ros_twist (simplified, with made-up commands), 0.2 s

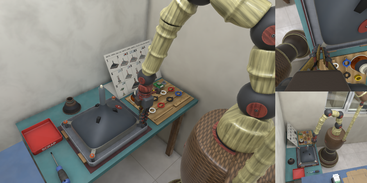R 458 22 77, 1 0 -100, 94 -33 1, 8. Base. Camera 81 609 834, 45 -63 -63, -79 -61 5

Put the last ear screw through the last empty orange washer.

twist: {linear: {x: 0.001, y: 0.004, z: -0.023}, angular: {x: 0.00, y: 0.00, z: 0.00}}
gripper: {position: 0.000}
cmd_vel: {linear: {x: 0.000, y: 0.000}, angular: {z: 0.00}}
